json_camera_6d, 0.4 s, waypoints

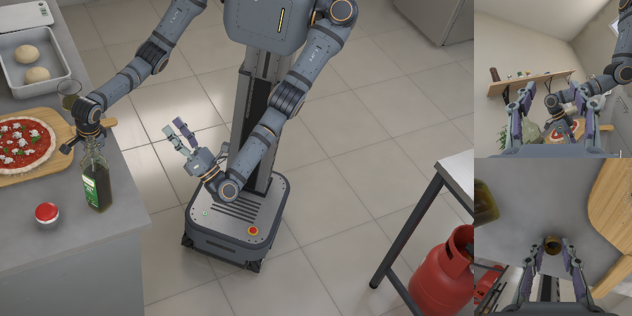R -444 17 1667, -10 65 75, -70 -58 42, 31. L -173 -84 1455, -61 -78 -13, 25 -35 90, 65. Camera 1337, 10 -65 -75
{"right": {"position": [-0.444, 0.017, 1.667], "rotation": [-0.711, 0.482, -0.512, -0.696, -0.584, 0.417], "gripper": 0.031}, "left": {"position": [-0.173, -0.084, 1.455], "rotation": [0.752, -0.517, -0.408, 0.250, -0.350, 0.903], "gripper": 0.065}}

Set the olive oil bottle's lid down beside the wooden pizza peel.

{"right": {"position": [-0.445, 0.017, 1.668], "rotation": [-0.711, 0.481, -0.513, -0.696, -0.584, 0.417], "gripper": 0.055}, "left": {"position": [-0.172, -0.084, 1.455], "rotation": [0.752, -0.517, -0.408, 0.250, -0.350, 0.903], "gripper": 0.065}}
